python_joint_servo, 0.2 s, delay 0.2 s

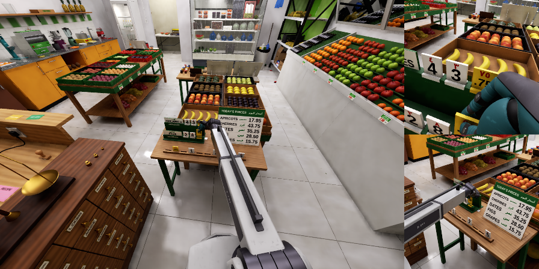R joints -9 85 205 22 -42 15, 847 210 127, 6 52 -85, 99 -11 0, 1, tips 15 38 122, 23 55 121, 6 54 123, -8 29 65, -17 31 57. Torso joints 653. Base. Camera 37 173 838, 73 1 -68, 2 -100 0
arm.servo_j([-0.154, 1.479, 0.205, 0.380, -0.725, 0.262])
arm.gripper.move(0.001)
arm.move_thumb(0.015, 0.038, 0.122)
arm.move_index(0.023, 0.055, 0.121)
arm.move_middle(0.006, 0.054, 0.123)
arm.move_ring(-0.008, 0.029, 0.065)
arm.move_little(-0.017, 0.031, 0.057)
torso.move(0.653)
base.move(0.000, 0.000, 0.000)

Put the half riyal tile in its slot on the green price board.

arm.servo_j([-0.156, 1.473, 0.201, 0.375, -0.702, 0.254])
arm.gripper.move(0.000)
arm.move_thumb(0.016, 0.047, 0.118)
arm.move_index(0.023, 0.051, 0.120)
arm.move_middle(0.006, 0.051, 0.121)
arm.move_ring(-0.008, 0.029, 0.064)
arm.move_little(-0.017, 0.031, 0.059)
